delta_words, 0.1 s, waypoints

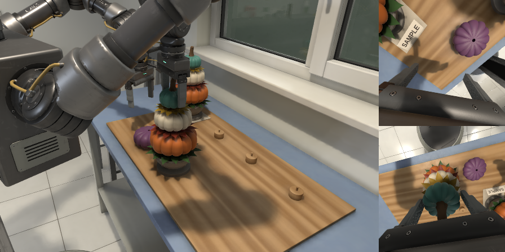R -41 323 780, 0 100 0, -51 0 86, 89. L -178 439 1036, 0 100 0, -50 0 -86, 110. Base. Camera 583, 1 47 88, 100 -2 0

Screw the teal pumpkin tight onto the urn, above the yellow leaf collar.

R right 0 ccw 3 close 15 L right 0 tipaway 0 B500500500
